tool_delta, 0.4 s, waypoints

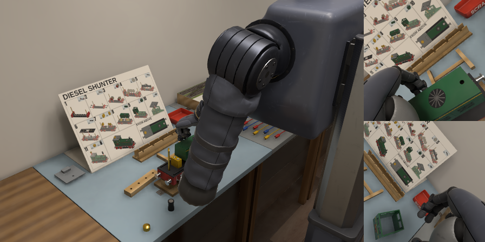R 183 513 1260, 0 100 0, -93 0 37, 32, tips 15 23 124, 24 70 125, 6 70 125, -10 40 66, -21 39 60. L 33 649 1032, -1 100 -2, 74 0 -67, 45, tips 16 -16 124, 24 -75 126, 6 -76 125, -10 -42 56, -22 -42 51. Base. Camera 774, 0 48 88, 100 0 0

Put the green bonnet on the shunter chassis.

R500500500500500500499t500499500i500499500m500500500r500500500l499500499 L500500510500500500486t501482497i499510498m500509498r500500500l500500500 B500500500
